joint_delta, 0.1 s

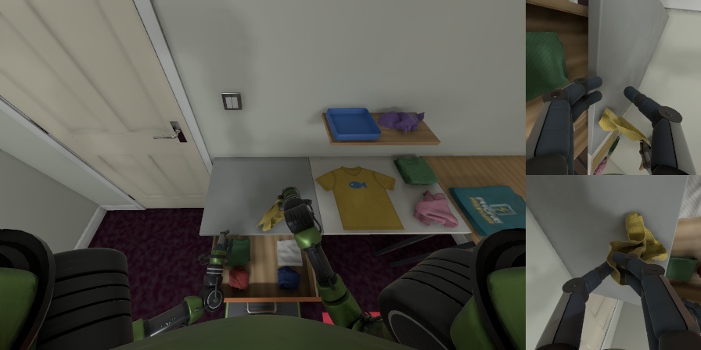R joints -26 -18 132 -25 -56 -145, 453 -87 968, 38 13 -92, -93 8 -37, 0, tips 0 -6 147, 12 7 148, -12 7 148. L joints -62 -45 106 -112 -66 -47, 327 158 858, 82 -13 -55, 56 8 82, 30, tips 0 24 146, 12 -24 147, -12 -23 147. Torso joints 670. Base. Head 0 55. Camera 103 1 1666, 57 0 -82, 0 -100 0

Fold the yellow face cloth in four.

R542594469581401427501t500517492i500487494m500488494 L500500500500500500501t500500500i500500500m500500500 B500500500
